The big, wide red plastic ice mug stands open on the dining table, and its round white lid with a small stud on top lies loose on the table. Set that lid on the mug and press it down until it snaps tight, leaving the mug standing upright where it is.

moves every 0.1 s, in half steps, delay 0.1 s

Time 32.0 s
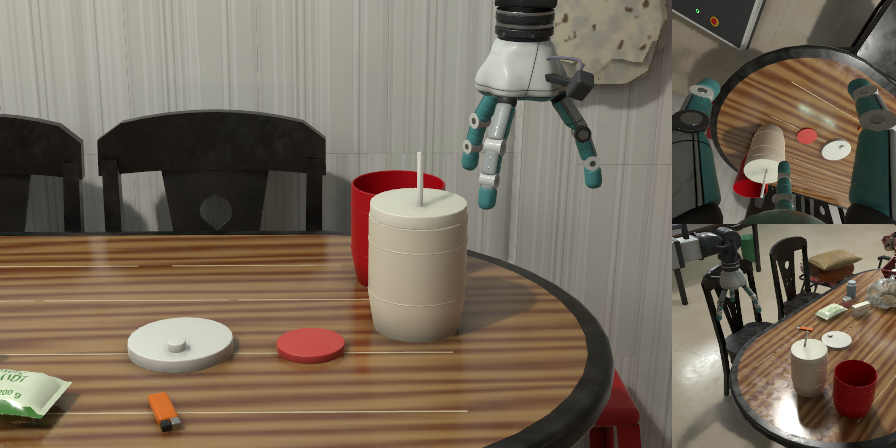C519 R548586539500600500400500500142t500418647i571541647m429541647e572525532

hold
R489500504500496502500
R474500512503492504500
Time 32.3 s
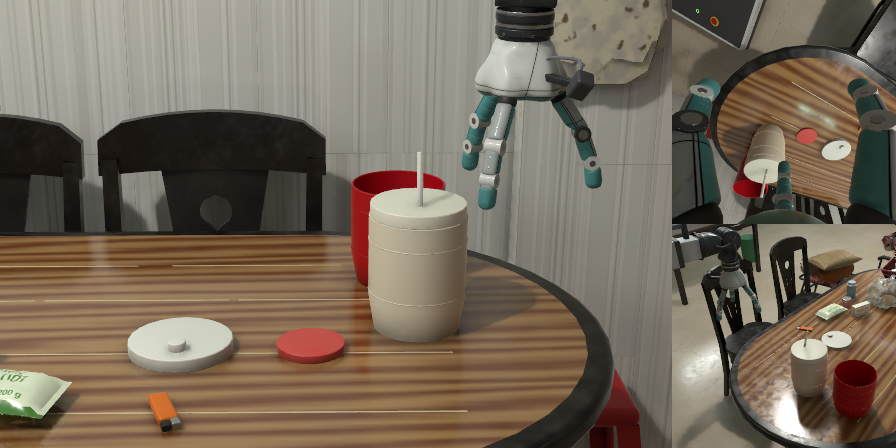C519 R547586539499600500400499499142t500418647i571541647m429541647e572525533

R450500525506486507500
R429498533509480512500
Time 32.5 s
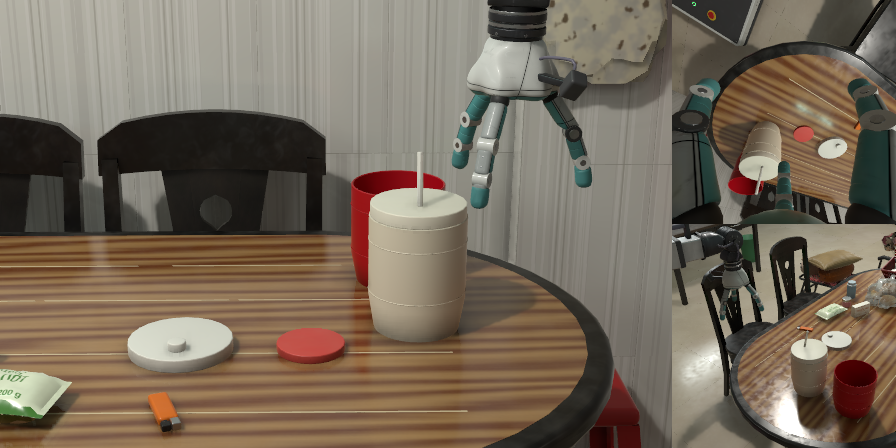C519 R543586541497600502400497495142t500418647i571541647m429541647e569525534

R411498541512474516500
R401496545513470516500
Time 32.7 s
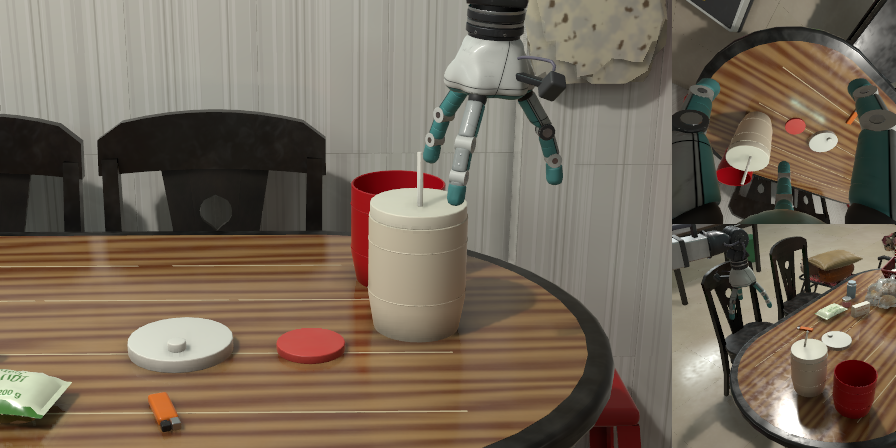C519 R534586545492600505401492486142t500418647i571541647m429541647e563525536

R394494549513468516500
R392490551514466518500
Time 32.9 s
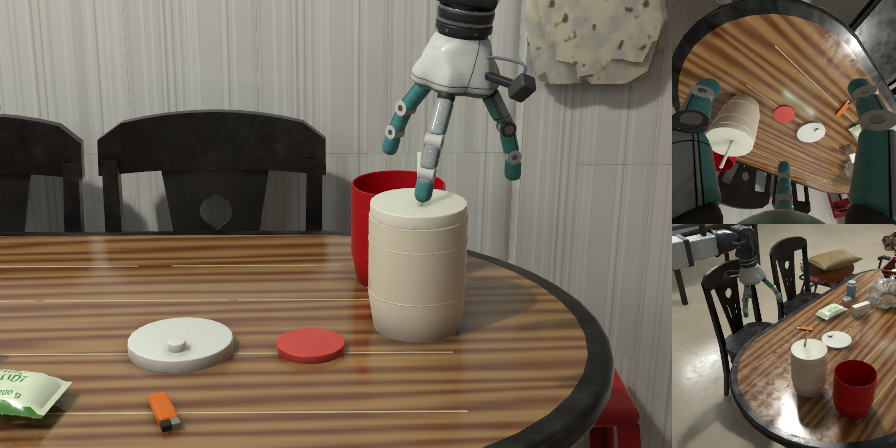C519 R520585552484598509405487471142t500418647i571541647m429541647e556525538

R392488551514466518500
R392488551514466518500
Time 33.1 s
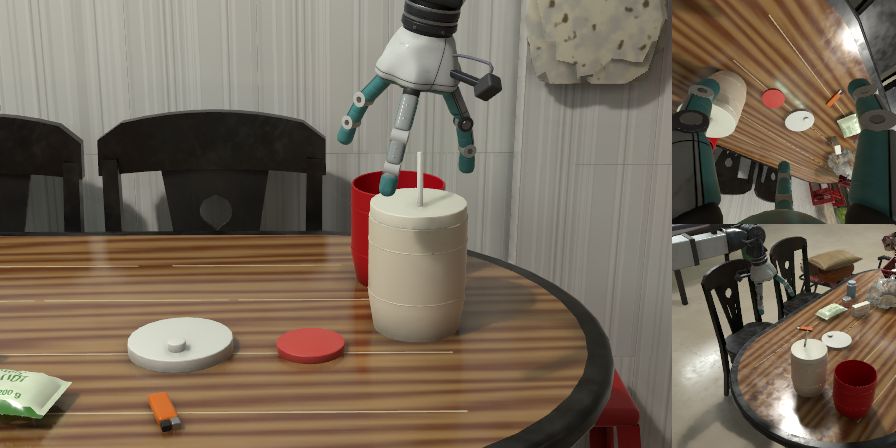C519 R512584556479597511409484462142t500418647i571541647m429541647e549525542

R392488551514466518500
R392486551514466518500
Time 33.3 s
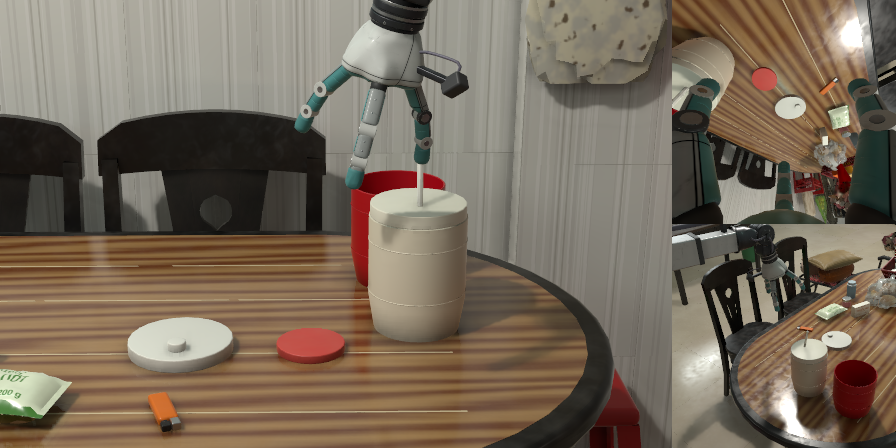C519 R501583561472595513415482451142t500418647i571541647m429541647e542525546

R394486551512468518500
R392486551512472516500
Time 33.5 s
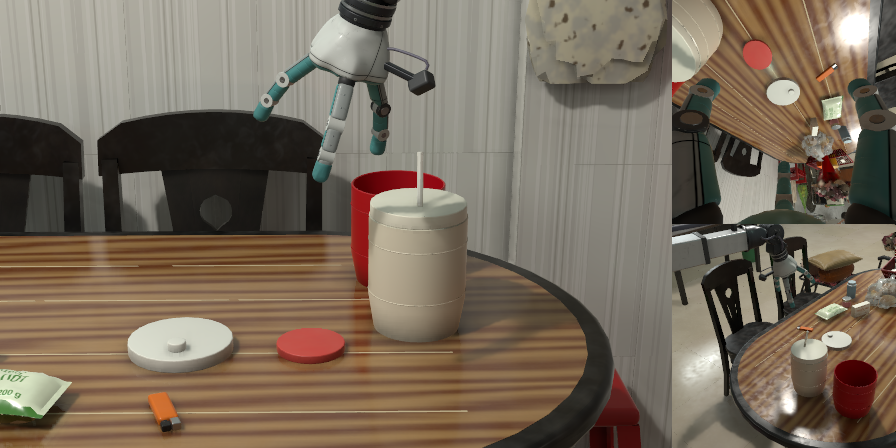C519 R490582566465593513422479441142t500418647i571541647m429541647e535525550

R392488551509478512500
R390492552508486509500
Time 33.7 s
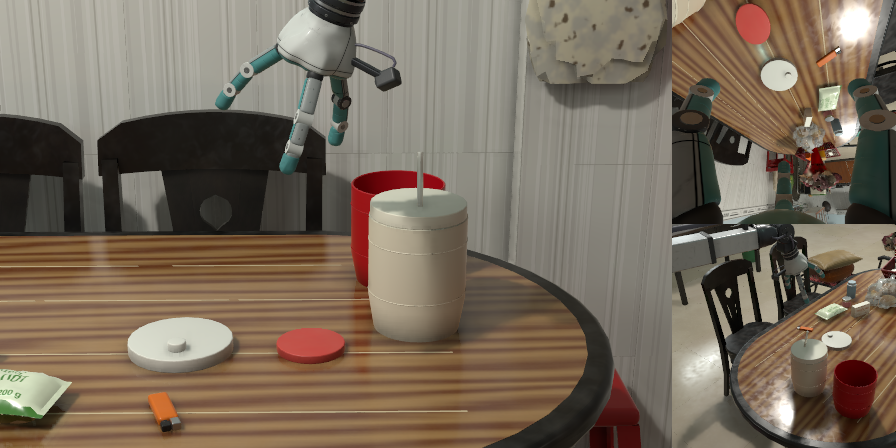C519 R479580571460591513428478434142t500418647i571541647m429541647e527525555

R400496548
R411498543
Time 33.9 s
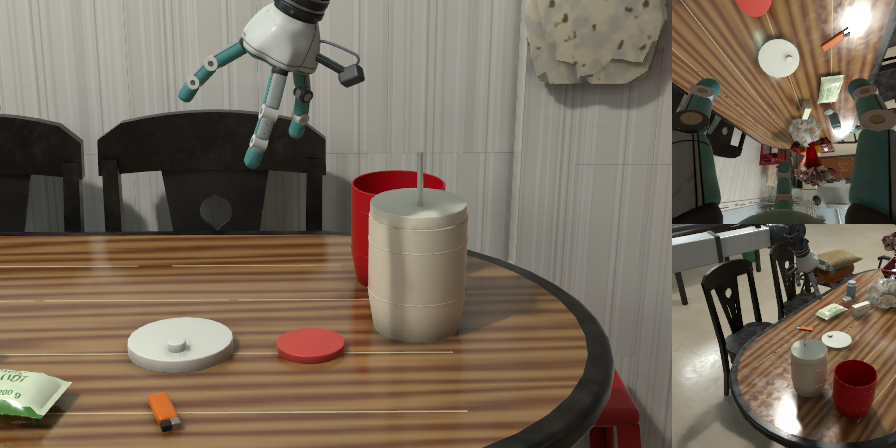C519 R468580576459590514430478431142t500418647i571541647m429541647e517525559

R433498532500500502500
R452498522
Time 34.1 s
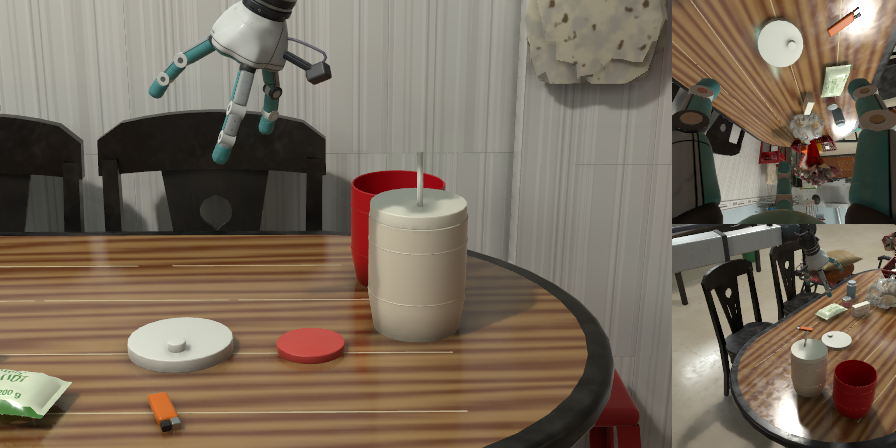C519 R461580580458590514430478431142t500418647i571541647m429541647e510525563

R474500512
R489500504
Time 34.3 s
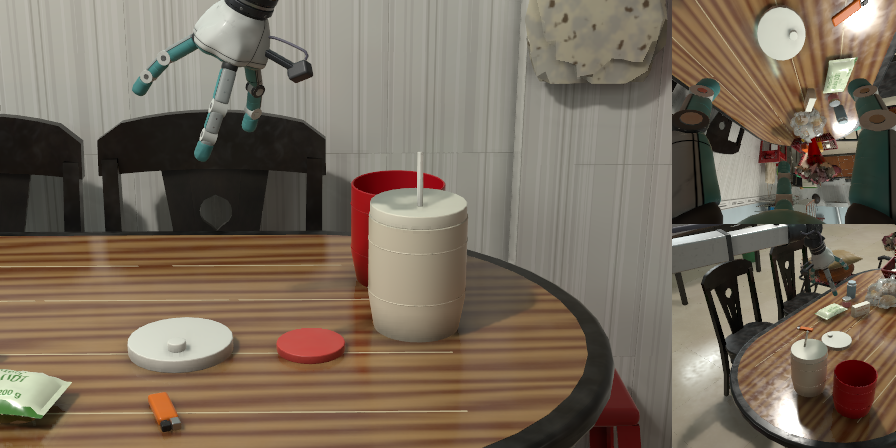C519 R457580582458590514431478431142t500418647i571541647m429541647e507525564

hold
hold
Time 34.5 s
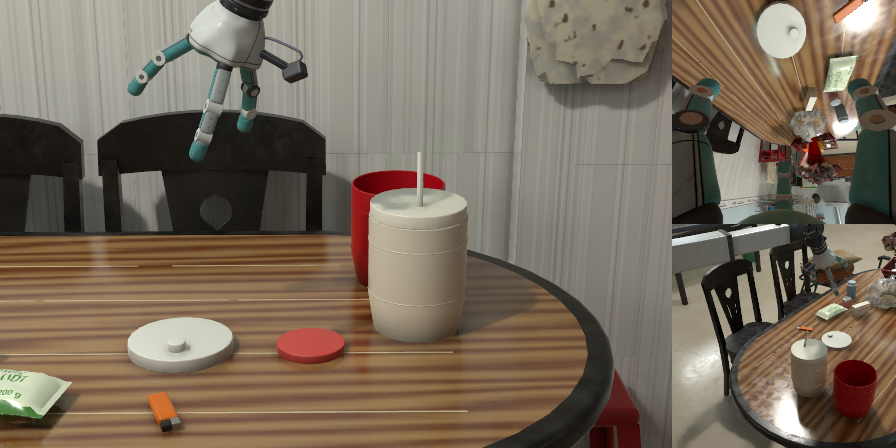C519 R457580582458590514431478431142t500418647i571541647m429541647e506525564

hold
hold
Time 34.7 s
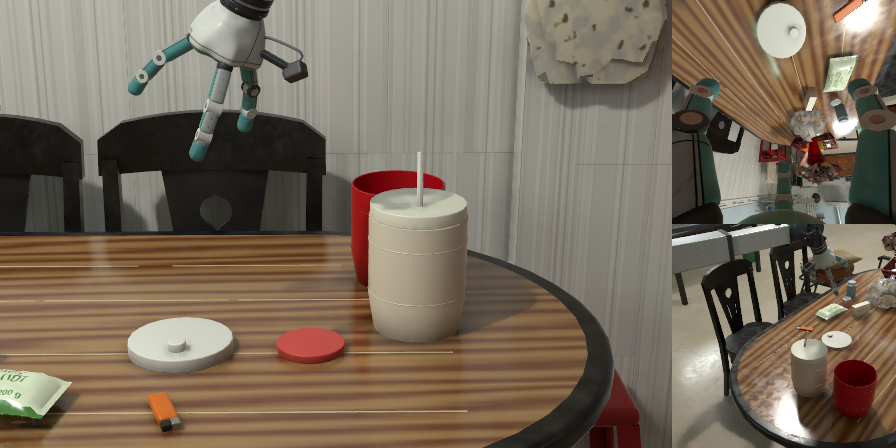C519 R457580582458590514431478431142t500418647i571541647m429541647e507525564

R500502500
R500510500e500510500
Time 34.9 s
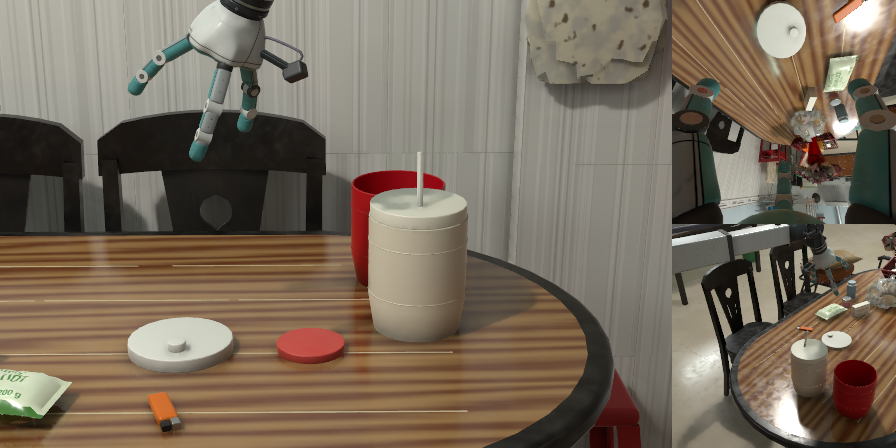C519 R457580582458590514431478431142t500418647i571541647m429541647e507525564

R500520500e500520500
R500532500e500532500
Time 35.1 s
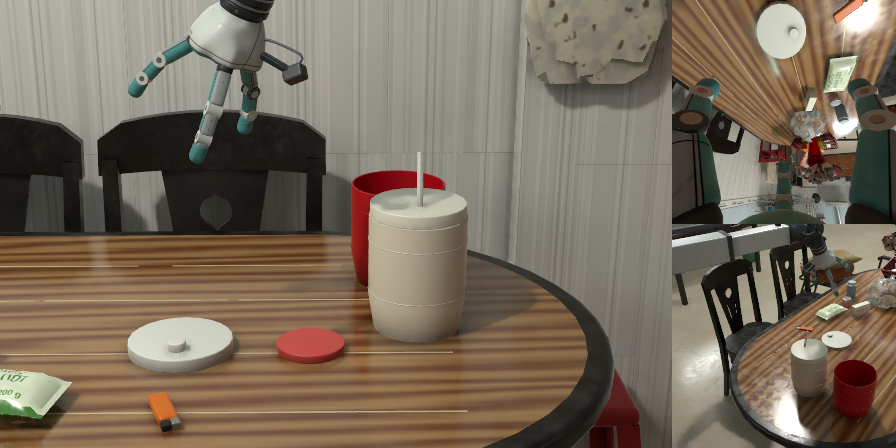C519 R457583582458590514431478431142t500418647i571541647m429541647e506527564

R500542500e498540500
R500554500e496546503
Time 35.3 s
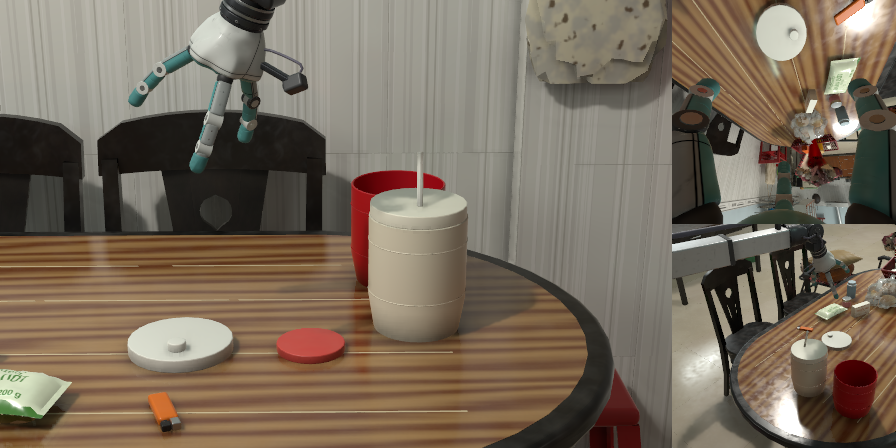C519 R457587582458590514431478431142t500418647i571541647m429541647e506531564

R500562500e493548504
R500560500e493548504
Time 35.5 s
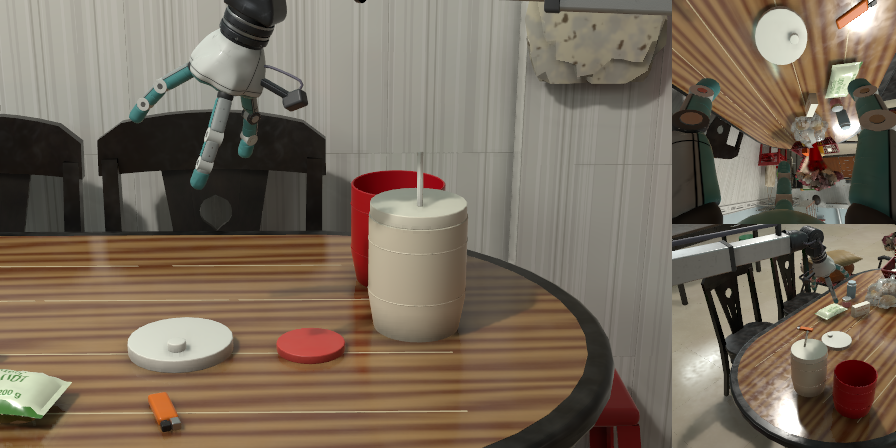C519 R457593582459590513430479432142t500418647i571541647m429541647e506536564

R500560500e496548501
R502558500e500548500
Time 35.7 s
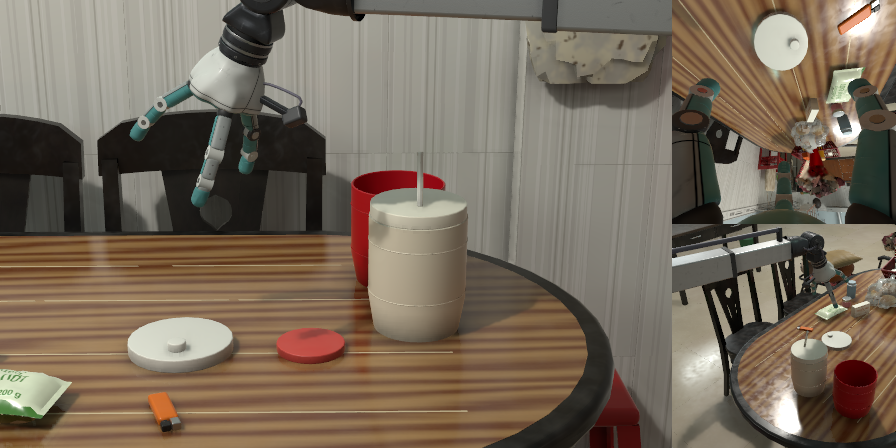C519 R457596582459590513430479432142t500418647i571541647m429541647e506541564

R500556500e500548500
R500558500e498548500
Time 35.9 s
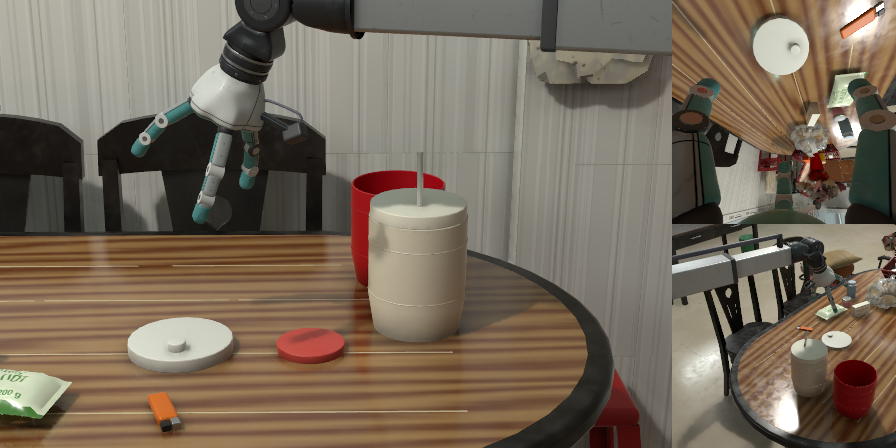C519 R457601582459590513430479432142t500418647i571541647m429541647e506546564

R500558500e498548500
R500558500e498548500
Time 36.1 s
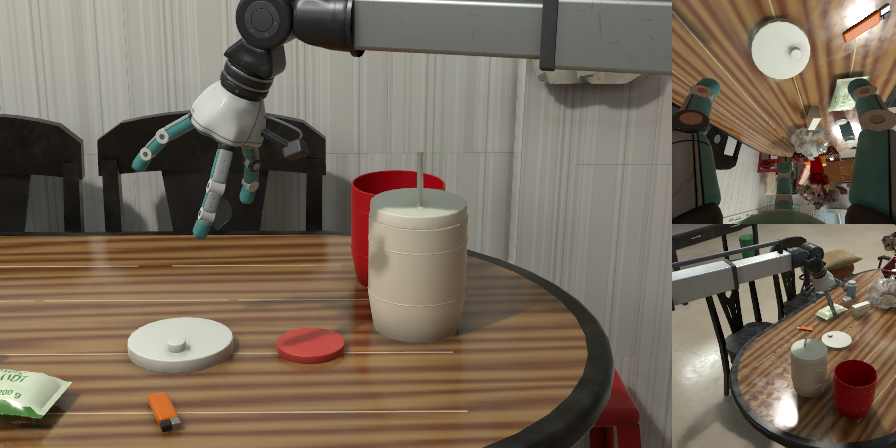C519 R457606582460590513430479432142t500418647i571541647m429541647e506551564

R500556500e500548500
R500558500e498548502
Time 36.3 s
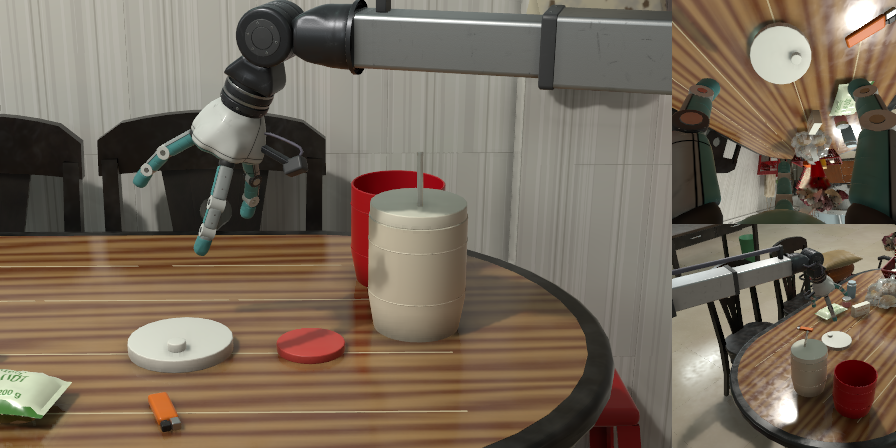C519 R457611582459590513430479432142t500418647i571541647m429541647e506556564

R502558500e500548500
R502558500e498548500
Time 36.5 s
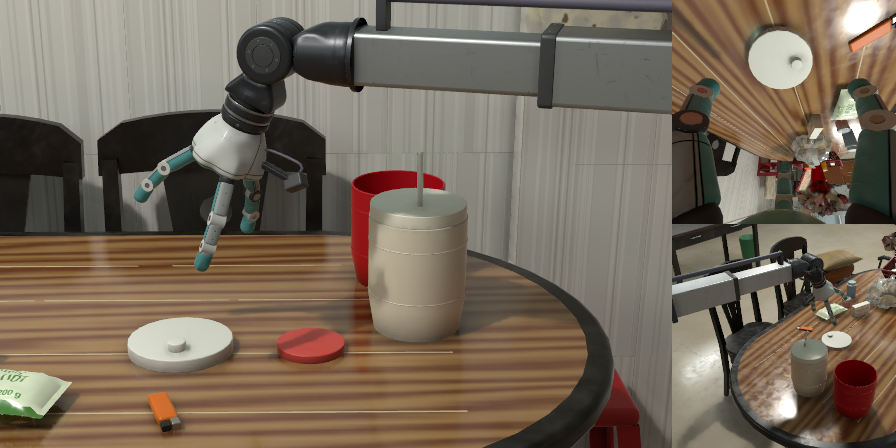C519 R457616582459590513430479432142t500418647i571541647m429541647e506561564

R500556500e500548500
R500556500e498548500
